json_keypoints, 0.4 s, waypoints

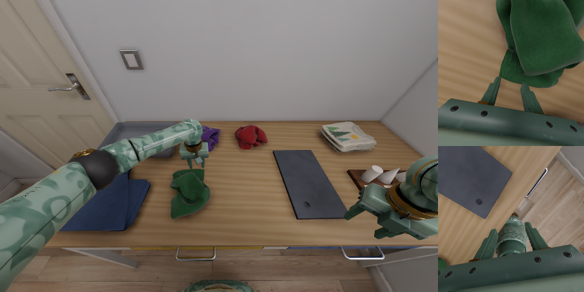R 275 -381 170, -1 0 -100, -66 -75 0, 57. L 560 99 46, 0 0 -100, -10 99 0, 43. Base. Head 0 46. Camera 146 0 598, 70 0 -72, 0 -100 0
{"right": {"points": [275.7, -380.8, 290.3, 300.5, -351.8, 170.2, 249.2, -409.6, 170.5]}, "left": {"points": [560.3, 98.8, 166.2, 556.7, 130.3, 46.3, 563.2, 67.7, 46.1]}, "base": [0.0, 0.0, 0.000], "head": [-0.001, 0.800]}

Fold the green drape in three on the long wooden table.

{"left": {"points": [561.0, 102.8, 144.4, 560.8, 134.6, 24.5, 560.4, 71.6, 24.3]}, "base": [0.0, -0.1, 0.000]}
